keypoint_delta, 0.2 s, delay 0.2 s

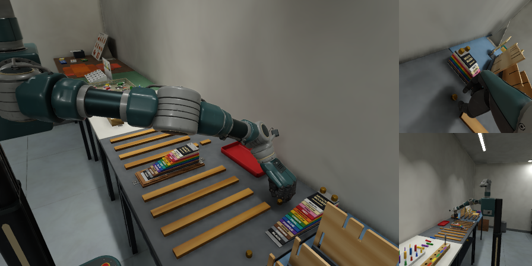R 262 557 600, 2 100 -2, 73 -2 -69, 11, tips 15 28 124, 16 64 125, 6 43 72, -10 40 64, -21 39 58. Base. Camera 598, 0 47 88, 100 0 0

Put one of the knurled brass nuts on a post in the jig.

R501502502498499502504499496t499499500i500503500m500500502r500500502l500500502 B500500500
